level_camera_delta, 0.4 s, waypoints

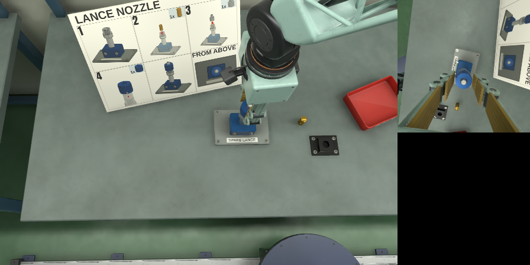R 127 730 292, 0 100 0, -11 0 99, 50. Camera 894, 0 96 30, 100 0 0

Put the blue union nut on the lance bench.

R500500500500500500480
